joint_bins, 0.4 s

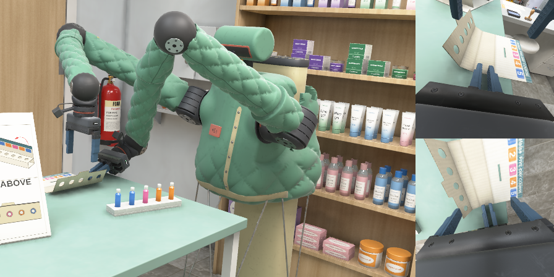R joints 124 40 -120 119 -71 74 62, 649 -136 95, 1 -2 -100, 13 -99 2, 110. L joints 123 -8 -127 125 52 -90 -31, 608 -142 15, 90 13 -42, 14 -99 0, 13. Torso joints 464. Camera 1449 1197 467, -70 -69 -19, -71 70 8

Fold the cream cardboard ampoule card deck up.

125 118 126 128 126 123 136 255 128 128 128 128 128 128 128 30 128
